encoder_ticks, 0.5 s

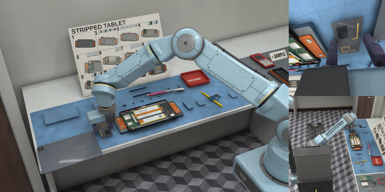R joints 63 64 35 74 -61 63 -124, 507 -453 19, -2 -6 -100, 100 0 -2, 50. Torso joints 517. Base. Camera 740 480 877, -30 -74 -60, -92 39 -2
2759,2776,2448,2890,1353,2769,638,50,517,0,0,2048

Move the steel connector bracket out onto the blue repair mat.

2746,2730,2416,2902,1385,2797,780,12,517,0,0,2048
